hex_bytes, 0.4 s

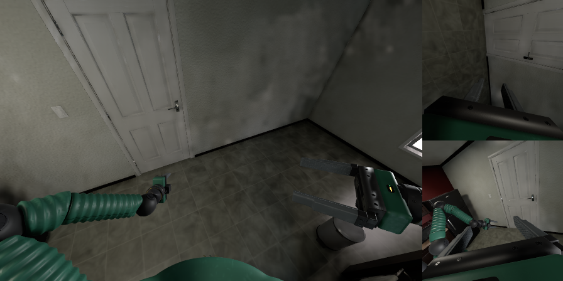R 216 296 190, -81 28 51, 55 9 83, 110. L -228 676 419, 0 64 77, -1 -77 64, 48. Base. Head 0 43. Camera 1908, 0 68 73, 100 0 0

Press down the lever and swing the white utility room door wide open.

8057F280C80080080000080E7FD7FE80080080090A90478F829800800
